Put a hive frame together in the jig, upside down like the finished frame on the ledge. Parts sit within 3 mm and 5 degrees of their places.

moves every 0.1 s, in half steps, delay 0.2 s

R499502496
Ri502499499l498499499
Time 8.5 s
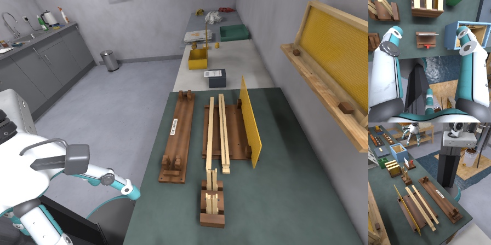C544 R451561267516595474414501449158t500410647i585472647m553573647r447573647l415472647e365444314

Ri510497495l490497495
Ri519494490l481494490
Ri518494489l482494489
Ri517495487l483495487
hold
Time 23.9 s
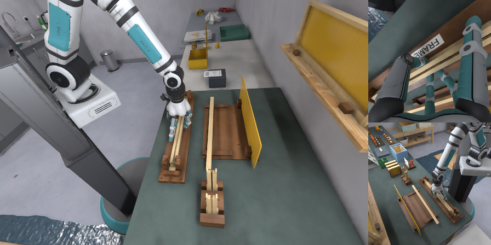C544 R476638391497600500599503489023t500478646i600467640m509516645r491516645l400467640e424489397

Rt500500499m501501500
Rt500498500m503502500r498502500
Rt500495500i504499497m506506500r494506500l496499497
R500486500t500494500i506498495m508507501r494506501l494498495
R500468500t500497500i509497492l491497492
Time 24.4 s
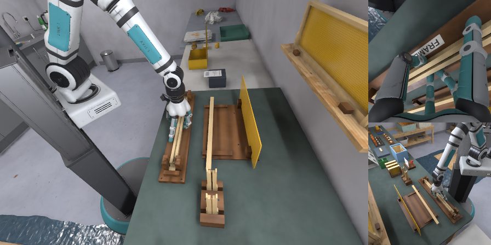C544 R476638391497600500599503489029t500475646i600467640m511518645r489518645l400467640e424489397

R501446486500506497500i508498494m502502501r498502501l492498494
R504430468501514494500t500500501i508498493r499500501l492498493
R507436450499524493500t500503500m498497500r501497500
R509454435499530493500t500506500m496494500r502496500
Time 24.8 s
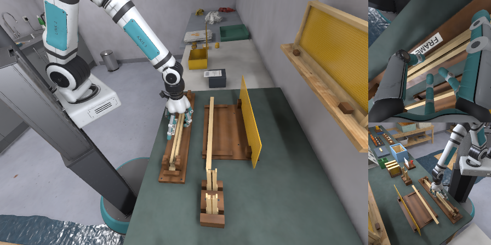C544 R477629389498600500599502486042t500471646i609465632m518524646r484523646l391465632e416484397

R511464429501532492500t500505500i501499499m497496500r503496500l499499499
R512466427499534490500t500504500m497496500r503496500
R509466427499534490500t500505500m497496500r503496500
R509466427499534490500t500505498i499500501m497496498r503496498l501500501
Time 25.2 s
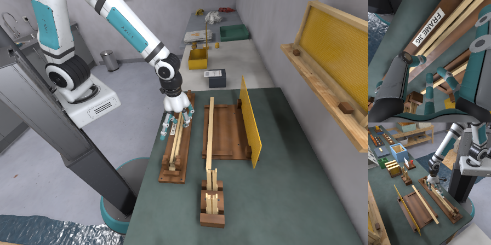C544 R480618373505600500592495461031t500477646i613463629m514519647r486519647l387463629e410482393

R512466427501534492500t500500501i500501500m500499500r500499500l500501500
R511466429502532490500t500501500i500501500m499499500r501499500l500501500
R509466427502532490500t500510495i497501503m495493496r505493496l503501503
R509466427502534490500t500501500i500499500m499499500r501499500l500499500
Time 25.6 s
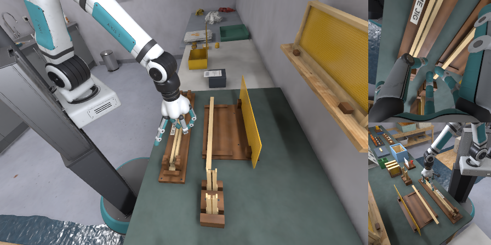C544 R483612359511599499580490441025t500480646i612464630m512516646r488516646l388464630e406481389

R511468429504534489500t500504498i499500501m498497498r502497498l501500501
R511468429504532489500t500495503i501500499m502503502r498503502l499500499
R511468429505532491500i501500499l499500499
R511472429505532491500i502499497l498499497
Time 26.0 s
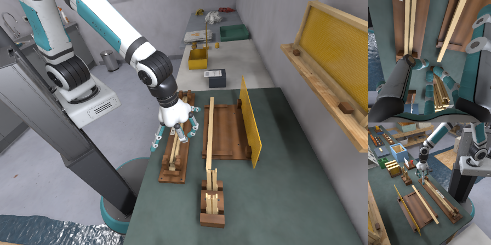C544 R486604340520598498559487420016t500484645i611464631m510513645r490513645l389464631e404481384

R511476429507532489500
R511478429507532489500i503499497l497499497
R511484429507532489500
R511488429507532489500
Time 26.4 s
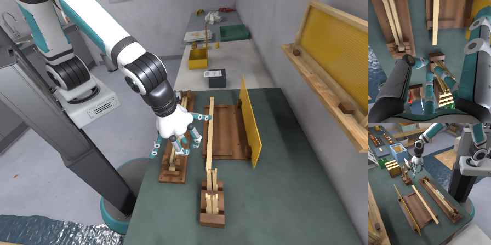C544 R489599326526597498540488409022t500481647i610464632m511515646r489515646l390464632e405483379

R511492429508532488500
R511494429508532488500
R509496430509532490500
R509498433509530490500
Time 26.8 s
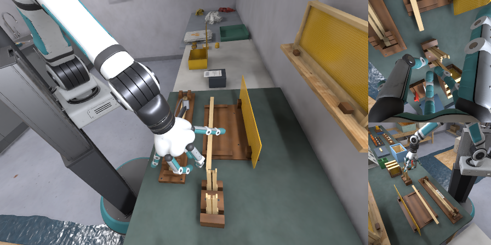C544 R492597310533594497515492401022t500481647i611464631m511515646r489515646l389464631e407487371

R506498445508524491500
R505498459505518493500
R505498475503512495500
R501500486502508496500
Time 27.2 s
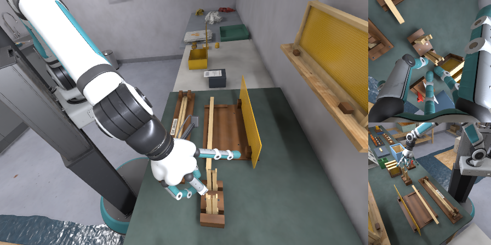C544 R494596295539592497493499400022t500481647i611464631m511515646r489515646l389464631e409491364

R501498494
R500496500500502500500
hold
hold
